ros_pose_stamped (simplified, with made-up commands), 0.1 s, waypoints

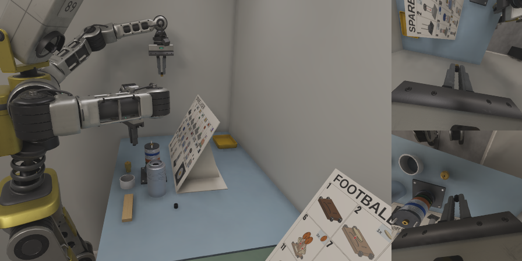R 350 112 978, 1 1 -100, -19 98 0, 12. L 549 262 1233, 0 0 -100, -94 33 0, 10. Base. Camera 87 -863 1397, 47 81 -35, 87 -50 1
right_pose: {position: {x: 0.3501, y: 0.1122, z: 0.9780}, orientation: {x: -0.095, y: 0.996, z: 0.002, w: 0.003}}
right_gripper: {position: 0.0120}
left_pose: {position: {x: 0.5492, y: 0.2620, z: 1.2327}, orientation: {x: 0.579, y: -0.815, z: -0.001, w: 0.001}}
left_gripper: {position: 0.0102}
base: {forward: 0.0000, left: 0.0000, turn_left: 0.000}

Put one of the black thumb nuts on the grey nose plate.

right_pose: {position: {x: 0.3641, y: 0.0844, z: 1.0130}, orientation: {x: -0.270, y: 0.963, z: 0.001, w: -0.002}}
right_gripper: {position: 0.0000}
left_pose: {position: {x: 0.5490, y: 0.2620, z: 1.2331}, orientation: {x: 0.578, y: -0.816, z: -0.001, w: 0.001}}
left_gripper: {position: 0.0000}
